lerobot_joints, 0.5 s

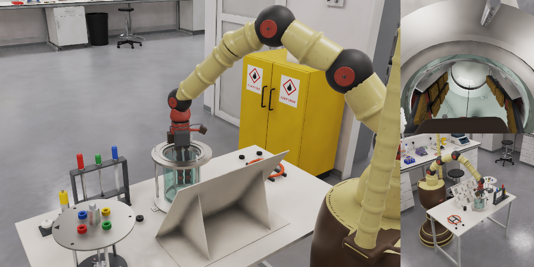R joints -24 43 12 82 4 47 -46, 635 285 113, -6 3 -100, 92 -39 -7, 86. Torso joints 248. Base. Camera -375 920 810, 74 -53 -41, -58 -82 1
{"j1.pos": -23.9, "j2.pos": 42.6, "j3.pos": 11.5, "j4.pos": 81.6, "j5.pos": 4.2, "j6.pos": 46.7, "j7.pos": -45.9, "grip.pos": 65, "t1.pos": 248.0, "forward.pos": 0.0, "left.pos": 0.0, "turn_left.pos": 0.0}

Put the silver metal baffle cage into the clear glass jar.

{"j1.pos": -23.7, "j2.pos": 42.7, "j3.pos": 11.8, "j4.pos": 81.7, "j5.pos": 4.7, "j6.pos": 46.0, "j7.pos": -46.3, "grip.pos": 67, "t1.pos": 248.0, "forward.pos": 0.1, "left.pos": -0.1, "turn_left.pos": 0.0}
